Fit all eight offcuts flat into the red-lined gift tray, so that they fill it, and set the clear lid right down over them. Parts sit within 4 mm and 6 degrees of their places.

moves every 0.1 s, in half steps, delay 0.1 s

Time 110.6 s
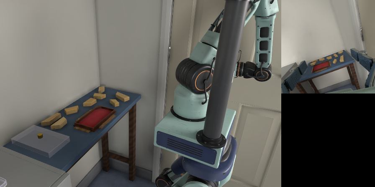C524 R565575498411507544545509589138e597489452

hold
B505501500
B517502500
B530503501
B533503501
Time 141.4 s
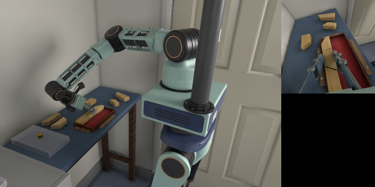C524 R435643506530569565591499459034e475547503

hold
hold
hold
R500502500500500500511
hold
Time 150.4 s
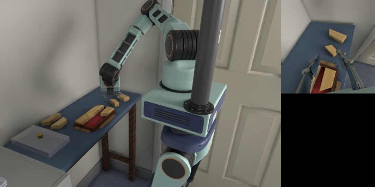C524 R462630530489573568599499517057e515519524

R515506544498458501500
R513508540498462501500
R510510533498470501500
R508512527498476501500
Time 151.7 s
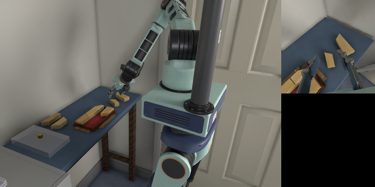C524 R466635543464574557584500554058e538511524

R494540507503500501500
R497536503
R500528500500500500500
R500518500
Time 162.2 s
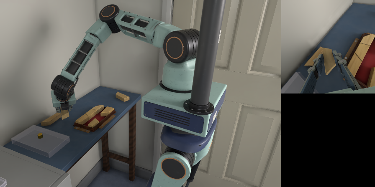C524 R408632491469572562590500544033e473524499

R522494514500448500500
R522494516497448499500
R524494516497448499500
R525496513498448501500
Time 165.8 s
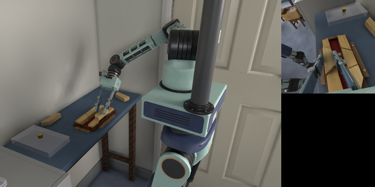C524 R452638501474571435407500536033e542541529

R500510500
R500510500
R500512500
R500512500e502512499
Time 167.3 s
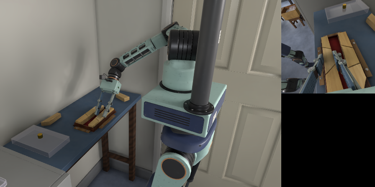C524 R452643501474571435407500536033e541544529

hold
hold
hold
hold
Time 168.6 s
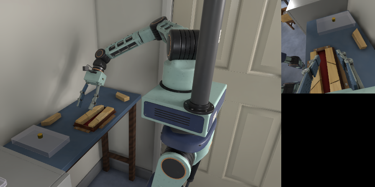C524 R429630500475574437407500537057e526538528

R395496494
R392498493505502502500
R401506493e418530464
R411508496504502500500e421536460
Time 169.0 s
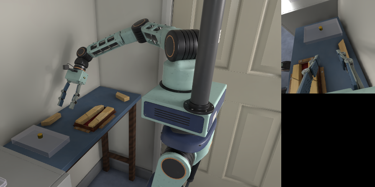C524 R405629498475575439407499538058e504541522

R431512498e435528461
R445512498503502501500
R465514500
R482512499
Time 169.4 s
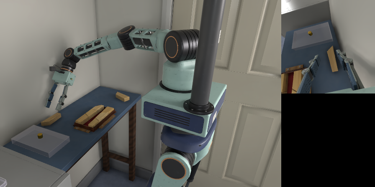C524 R391632498475576440408499538058e488548513

R494506501
R498502501
hold
hold
R498518495502500499485
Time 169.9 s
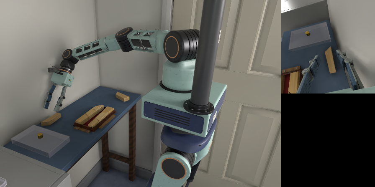C524 R390633498474576440408499539058e486550511

R496536491
R496544491
R498540496500500500500
R499528498
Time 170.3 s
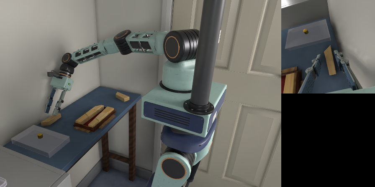C524 R389639496475577441408499539043e484553509

R499518498
R500508500500500500500
hold
hold
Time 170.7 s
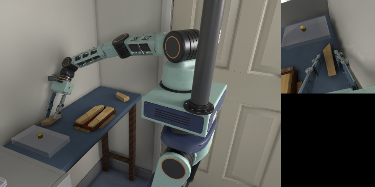C524 R389644496475576441408499538043e482556507

R501500502500500500473
R501500502
hold
hold
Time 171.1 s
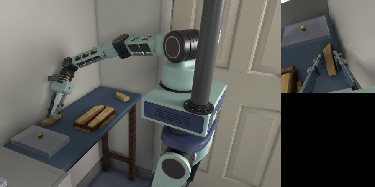C524 R389644496475576440408499538030e482557507

hold
hold
hold
hold
R507480501
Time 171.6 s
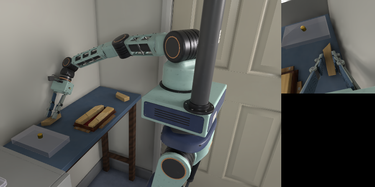C524 R389644496475576441408499538026e482557507

R518462505
R541452513
R562454516e569454553
R583460525e585460554
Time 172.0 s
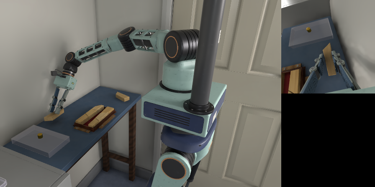C524 R395636498474577441408499539026e489549513

R595468528e593462548
R602476529e592464540
R602486529
R607494529
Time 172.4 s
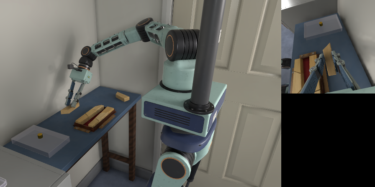C524 R416630504474577441408498539026e509540524

R605500530e587486519
R598506529e580494513
R586510526e567498508
R565516519e545502504
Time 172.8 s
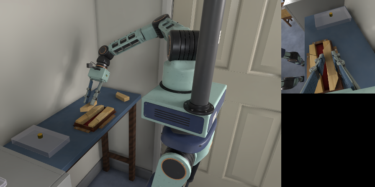C524 R438630510474576441408499539026e529536528

R548520514e529508502
R530520509e518508501
R515516504e509508500
Re500504500
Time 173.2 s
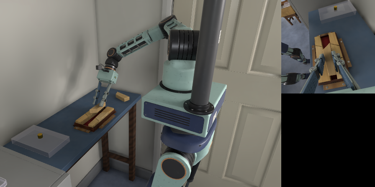C524 R447634513475576441408499538026e537537529

hold
hold
R500498500
hold
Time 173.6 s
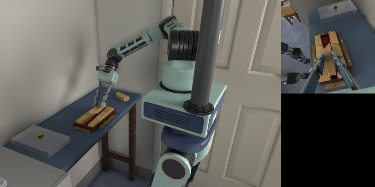C524 R448635513475576441408499538026e537537529

R499504498501498497500
R497506497
R495508498
R497512499
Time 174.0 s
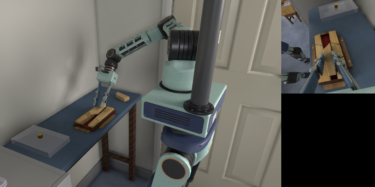C524 R447636512476577441407500537026e536537529

R500512500
R502512499
R500510500
R500510500
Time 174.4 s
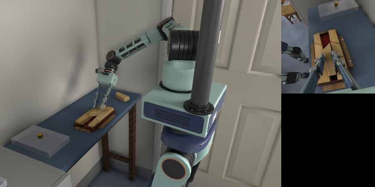C524 R447638512476577441407500537026e535539529

R501510502
R502508505
R502504510
R504502509
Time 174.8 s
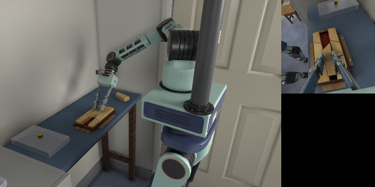C524 R447640513476577441407500537026e535540529

R504500509e506506499
R505500511e508508503
R505502511
R502504505
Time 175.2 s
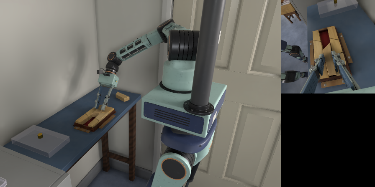C524 R448640515476577441407500537026e535541529

R500504504
hold
R500502500
hold
hold
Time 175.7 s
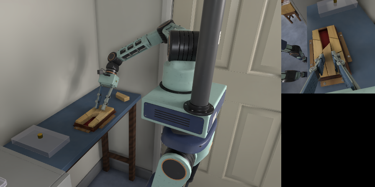C524 R448641516476577441407500538026e535542529

R500502500500500500511
hold
hold
hold
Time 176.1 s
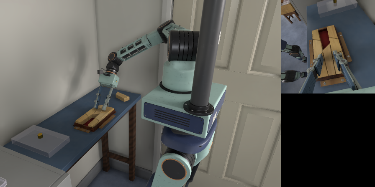C524 R448641516476577441407500538037e536542529

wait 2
R504484505500506500507
R510466513500514500513
R516460526500528500500
R522466534498538501507
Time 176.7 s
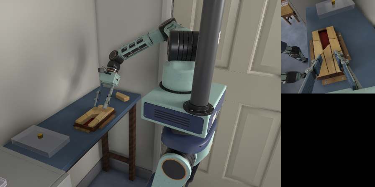C524 R449637517473577442409500542049e539539529

R526476539497546503500e584478492
R526480545497552503505e584478487
R530484548497554503500e578474483
R529490546496554502504e574478480
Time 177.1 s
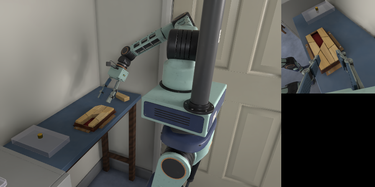C524 R455631526454576454429499570060e555532527

R526492545499552503500
R527496547499552503503
R527498547499554503500
R526498545499552503500
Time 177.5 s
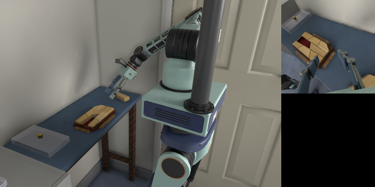C524 R461629536438574475463500593067e569526523

R526500545499554503500
R526500543501554502500
R526504545501554502500
R524504544501552502500
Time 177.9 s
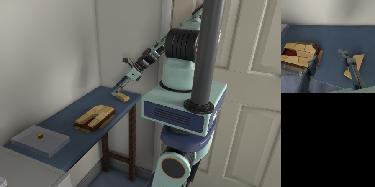C524 R467629546432573502503500600067e575519519

R525506546501554502500
R522506545501552502500
R520508541501548502500e466484506
R519510538501544502500e460488509
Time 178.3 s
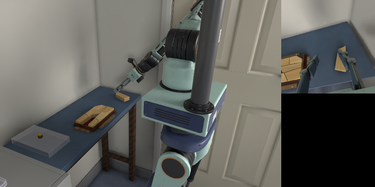C524 R472630556436572529542501591067e572514519

R516512530503536501500e465496511
R513510525502528499500e472500510
R506510515500518500500
R504510509500510500500
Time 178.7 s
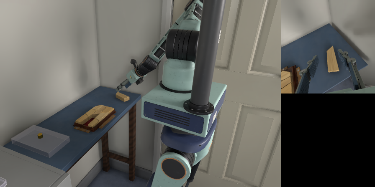C524 R475633563446571546566501575067e565513521

hold
R500502500500502500500
hold
hold
